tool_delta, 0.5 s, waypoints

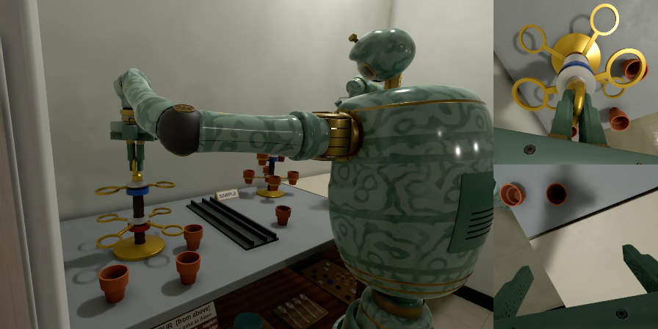R 466 90 1201, 0 100 1, -50 -1 87, 110. L -294 162 726, 0 100 0, 100 0 2, 9. Base. Camera 408, 1 20 98, 100 -4 0

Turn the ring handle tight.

R500501500 L502500500500500386559 B500500499
